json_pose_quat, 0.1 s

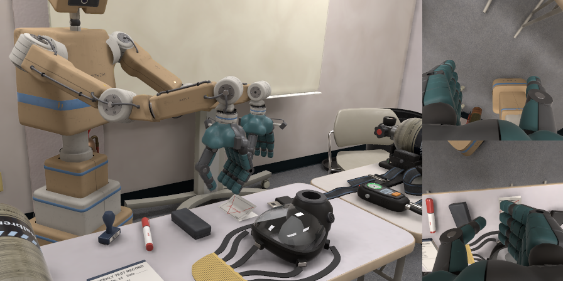R 703 -204 844, -3 -2 -100, 65 76 -4, 30, tips 0 -29 180, 43 27 184, 14 27 184, -14 27 184, -43 27 184. L 678 242 773, 0 0 -100, 0 -100 0, 156, tips 0 97 180, 43 -93 183, 14 -93 183, -14 -93 183, -43 -93 183. Camera 1067 -1212 1295, -35 89 -29, 93 38 4
{"right": {"position": [0.703, -0.204, 0.844], "rotation": [0.012, -0.349, -0.937, 0.015], "gripper": 0.030, "thumb": [0.000, -0.029, 0.180], "index": [0.043, 0.027, 0.184], "middle": [0.014, 0.027, 0.184], "ring": [-0.014, 0.027, 0.184], "little": [-0.043, 0.027, 0.184]}, "left": {"position": [0.678, 0.242, 0.773], "rotation": [0.000, -1.000, 0.000, 0.001], "gripper": 0.156, "thumb": [0.000, 0.097, 0.180], "index": [0.043, -0.093, 0.183], "middle": [0.014, -0.093, 0.183], "ring": [-0.014, -0.093, 0.183], "little": [-0.043, -0.093, 0.183]}}

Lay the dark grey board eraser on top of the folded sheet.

{"right": {"position": [0.689, -0.231, 0.842], "rotation": [0.000, -0.332, -0.943, 0.000], "gripper": 0.048, "thumb": [0.000, -0.041, 0.180], "index": [0.043, 0.037, 0.184], "middle": [0.014, 0.037, 0.184], "ring": [-0.014, 0.037, 0.184], "little": [-0.043, 0.037, 0.184]}, "left": {"position": [0.678, 0.243, 0.773], "rotation": [0.001, -1.000, 0.000, 0.001]}}
